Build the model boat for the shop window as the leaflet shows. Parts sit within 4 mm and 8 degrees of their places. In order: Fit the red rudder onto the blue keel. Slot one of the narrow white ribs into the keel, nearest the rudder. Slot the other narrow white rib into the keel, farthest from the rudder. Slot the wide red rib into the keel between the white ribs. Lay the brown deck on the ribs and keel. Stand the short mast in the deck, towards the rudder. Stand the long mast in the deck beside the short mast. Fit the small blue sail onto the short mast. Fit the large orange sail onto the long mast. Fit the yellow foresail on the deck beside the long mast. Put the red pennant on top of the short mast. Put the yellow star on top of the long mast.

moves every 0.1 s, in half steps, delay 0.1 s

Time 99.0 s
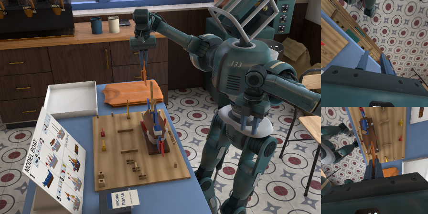C530 R479644585501600500402501480005e484615657 L575669491500600500574500432032e641638463

R540492479
R515516491
R502516498
R500506500
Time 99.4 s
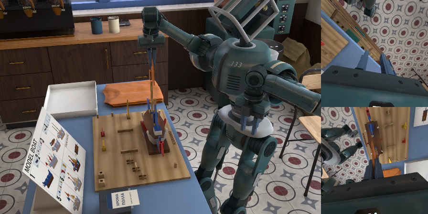C530 R486643581501600500402501480005e485610653 L575669491500600500574500432032e641638464

hold
hold
R498500502
R498504504
R498506506500498502500
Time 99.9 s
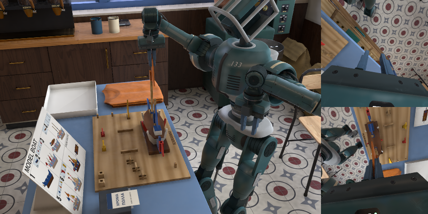C530 R486643581501600500402501480005e485610654 L575669491500600500574500432032e641638464

R498506506
R500506504
R500506502
R500504500
